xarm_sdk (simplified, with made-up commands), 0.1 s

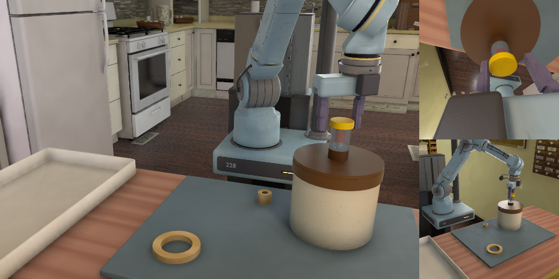R 522 272 1035, -1 0 -100, 47 -88 -1, 55. Camera 1270 251 1249, -89 -30 -34, -32 95 0
arm.set_servo_cartesian([522.1, 272.4, 1034.5, -179.4, 0.6, 28.3])
arm.set_gripper_position(650)

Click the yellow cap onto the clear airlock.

arm.set_servo_cartesian([522.3, 272.0, 1037.0, -179.4, 0.7, 28.3])
